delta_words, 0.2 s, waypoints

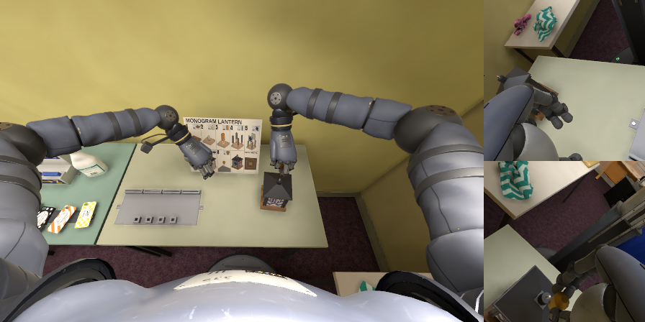R 136 518 319, 0 100 -1, 15 0 -99, 15, tips 15 28 125, 24 58 126, 6 60 125, -10 43 56, -22 42 51. L -151 581 337, 0 100 0, -81 0 59, 39, tips 15 -20 124, 24 -74 126, 6 -74 125, -10 -40 66, -21 -39 59. Base. Camera 757, 0 84 55, 100 0 0

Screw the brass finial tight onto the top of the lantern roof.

R down 5 near 9 ccw 9 close 14t502512497i499493497m500494497r500500500l500500500 L right 0 open 1t500500500i500500500m500500500r500499500l500500500 B500500500
